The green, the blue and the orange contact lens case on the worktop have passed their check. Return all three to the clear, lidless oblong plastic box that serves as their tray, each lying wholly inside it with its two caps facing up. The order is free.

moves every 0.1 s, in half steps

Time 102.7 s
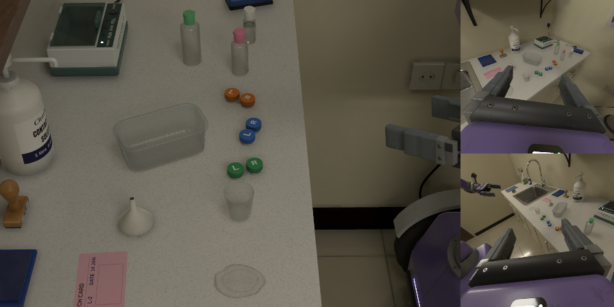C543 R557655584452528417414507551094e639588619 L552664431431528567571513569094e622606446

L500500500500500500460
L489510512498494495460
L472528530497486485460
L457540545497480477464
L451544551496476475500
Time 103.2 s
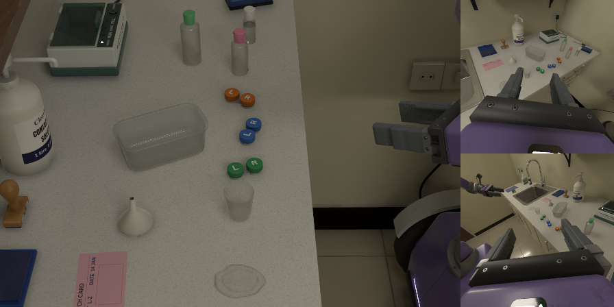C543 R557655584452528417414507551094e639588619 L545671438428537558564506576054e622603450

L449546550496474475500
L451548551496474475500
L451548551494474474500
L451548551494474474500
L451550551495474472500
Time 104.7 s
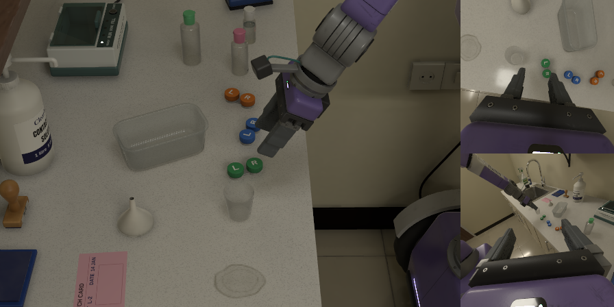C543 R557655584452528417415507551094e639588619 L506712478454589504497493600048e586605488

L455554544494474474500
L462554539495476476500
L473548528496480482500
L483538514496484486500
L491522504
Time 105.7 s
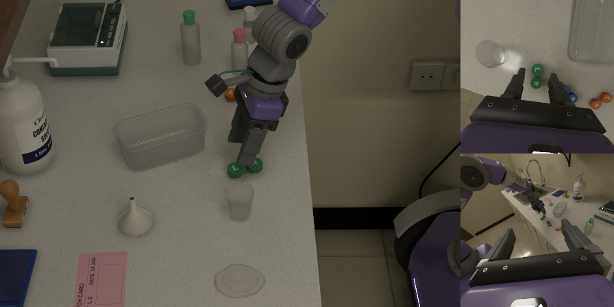C543 R557655584452528417414507551094e639588619 L498725486471596494478500598048e571626516

hold
L496526500499502502500
L494550499499504502500
L494550499
L494534499501502503473
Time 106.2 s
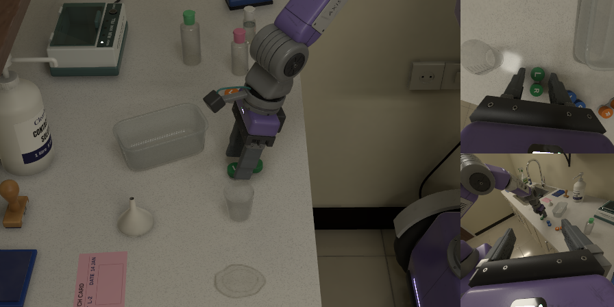C543 R557655584452528417414507551094e639588619 L497734486471595494480500598048e568631515

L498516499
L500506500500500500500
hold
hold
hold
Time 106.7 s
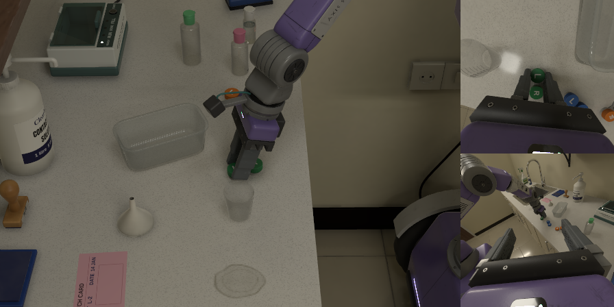C543 R557655584452528417414507551094e639588619 L497736486470595494480500598028e567632514

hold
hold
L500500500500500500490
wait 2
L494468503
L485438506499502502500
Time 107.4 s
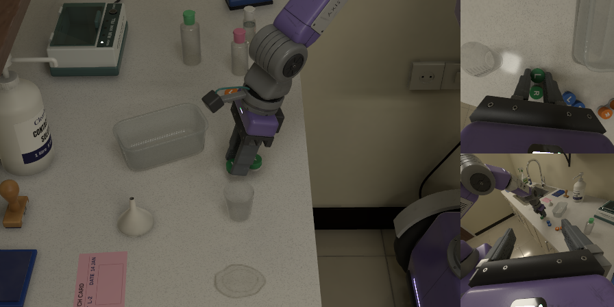C543 R557655584452528417414507551094e639588619 L496731486470595494480500598028e568631514

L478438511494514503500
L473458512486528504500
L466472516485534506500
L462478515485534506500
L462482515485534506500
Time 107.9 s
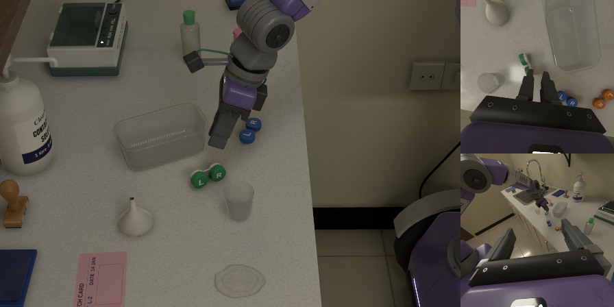C543 R557655584452528417414507551094e639588619 L487721490464593492506511599018e569628516

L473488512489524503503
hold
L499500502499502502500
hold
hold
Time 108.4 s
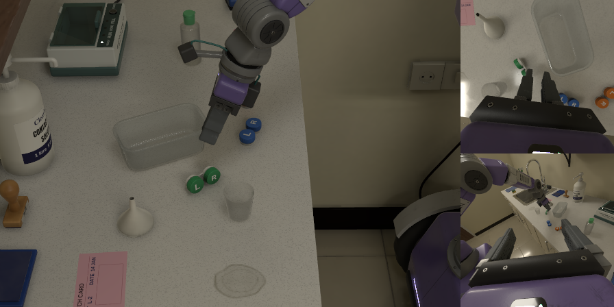C543 R557655584452528417414507551094e639588619 L485720491462592491514515598021e569629517

hold
L499478497502508501540
L498462495504518500540
L497476485507528499540
L493502480507534499533
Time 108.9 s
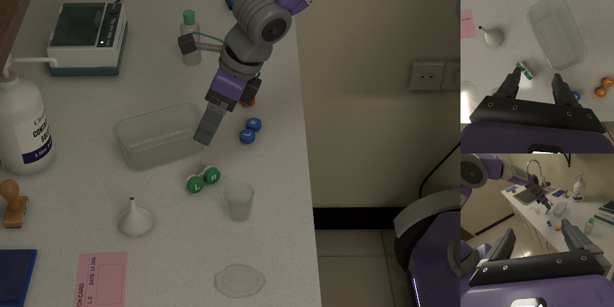C543 R557655584452528417414507551094e639588619 L485715489461592501529512595071e570625510

L490518476509538500500
L493524480509538500500
L495526481509538500500
L495526484511538501500
L495528484511538501500
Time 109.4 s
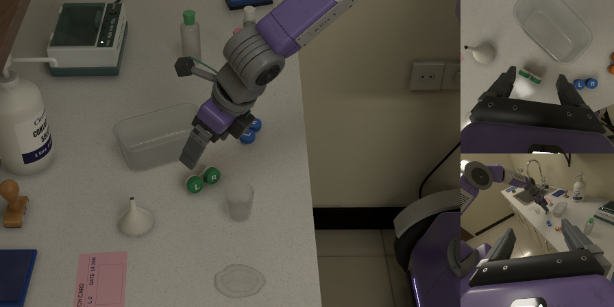C543 R557655584452528417414507551094e639588619 L483722484465591522561504579082e567632492

L495530484509538500500
L494528485509536500500
L496524486509532500500
L497516489506522501500
L498508495
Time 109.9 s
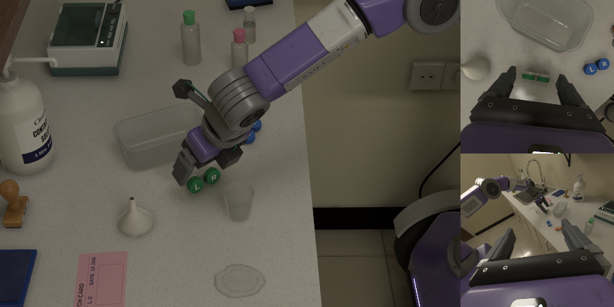C543 R557655584452528417414507551094e639588619 L481728480473589536580500560082e564648481

L500502500500502500500
hold
hold
hold
L498520499
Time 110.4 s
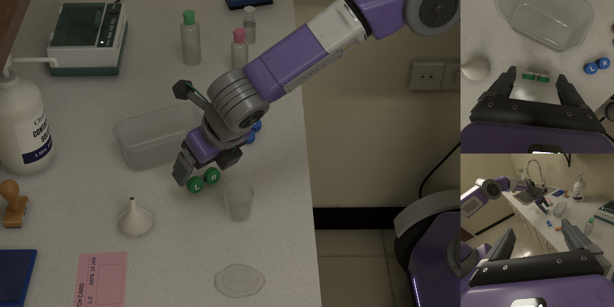C543 R557655584452528417414507551094e639588619 L481728481473589536580500560082e564649481

L500536500
L500540500
L498528499500500500473
L500516500
hold
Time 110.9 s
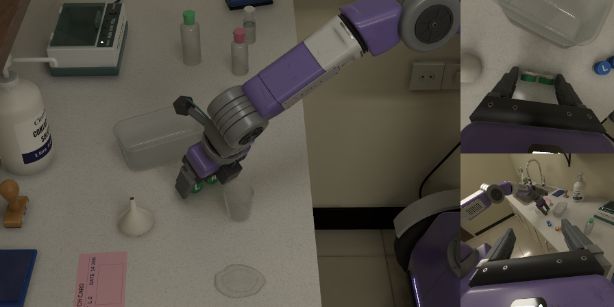C543 R557655584452528417414507551094e639588619 L481736480473589536580500559067e563655480

L500502500
hold
hold
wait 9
L502486501492504498500
L506470501483508493500
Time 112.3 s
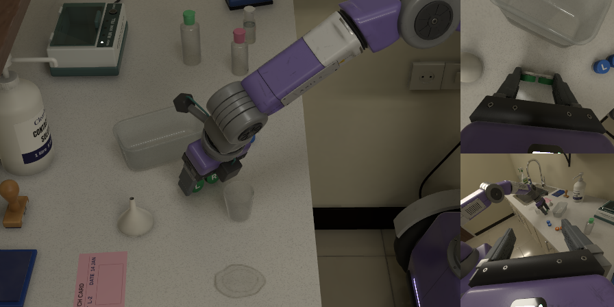C543 R557655584452528417414507551094e639588619 L482734481475591534582501558063e563654481

L510466503475510491500
L516476504469514490500
L522488505466516488500
L527494506466516488500
L527496506466516488500
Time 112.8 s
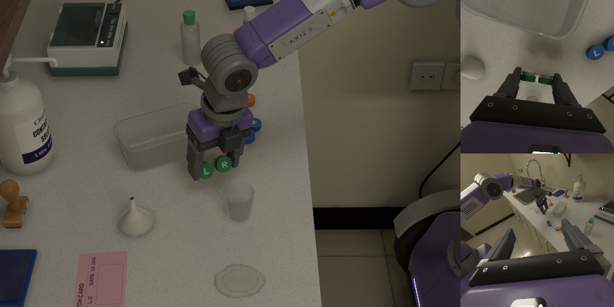C543 R557655584452528417414507551094e639588619 L487730482487599508589508545063e562645493

L528498504466516488500
L529500505467514486500
L527500506468514487500
L527500506467516489500
L527500506466516488500
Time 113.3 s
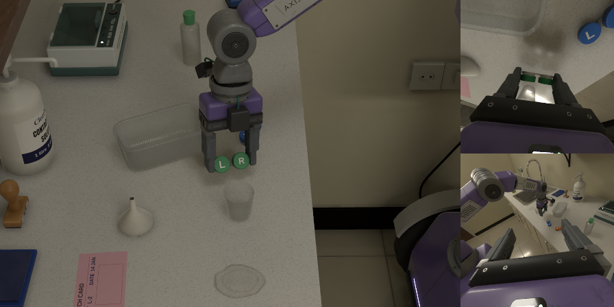C543 R557655584452528417414507551094e639588619 L495729483497598478595509529063e563642508

L528498507466514488500
L529500505466514488500
L528502504466516488500
L527506506467516486500
L522512505467514486500
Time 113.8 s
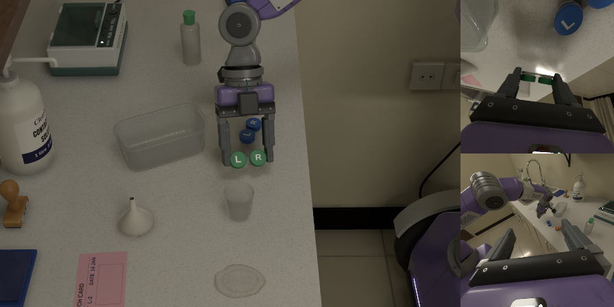C543 R557655584452528417414507551094e639588619 L502730484503586449599504512063e566645525

L516518504469514490500
L511522501477512492500
L506524501487506495500
L502518501494502499500
L500510500498502499515
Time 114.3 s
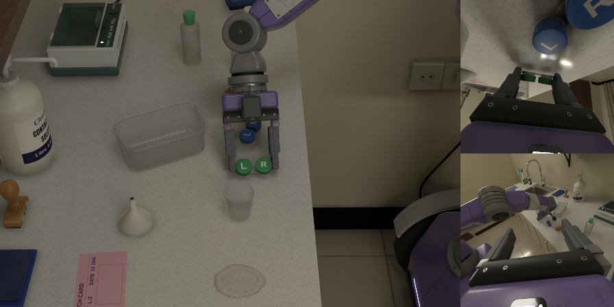C543 R557655584452528417414507551094e639588619 L504735485503577436600500505063e567653533

L500504500
L502502501500500500500
hold
L500500500
hold
hold
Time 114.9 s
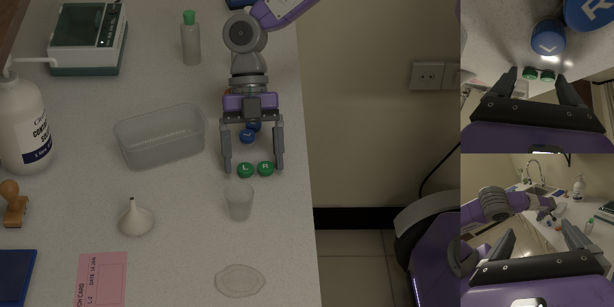C543 R557655584452528417414507551094e639588619 L504735485503577436600500505078e567654533

hold
L500486500504494505500
L500472500510486508500
L500474500516480513500
L501488498518474517500
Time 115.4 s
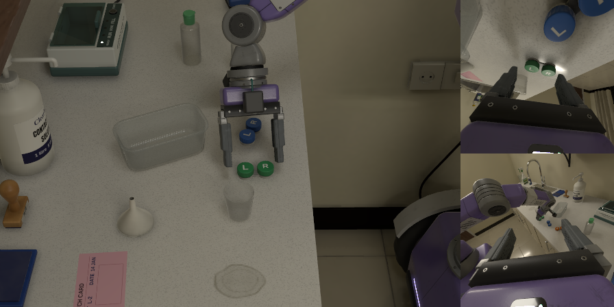C543 R557655584452528417414507551094e639588619 L504731485504582443598507516078e567649531

L500494500520472518500
L497496501520472518500
L499494502520472518500
L500494500520472518500
L500494500522472519500
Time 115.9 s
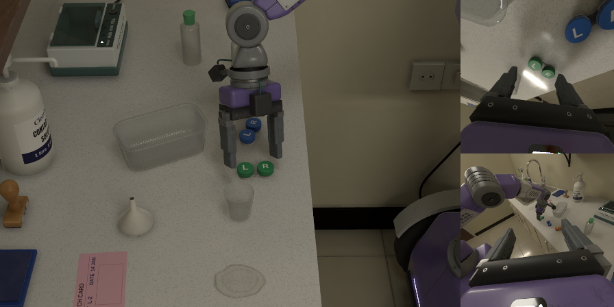C543 R557655584452528417414507551094e639588619 L504730485502592460588517544078e567641525

L500494500522472519470
L500494500520472518500
L500494500520472518500
L500494500520472518500
L500494500520472518500
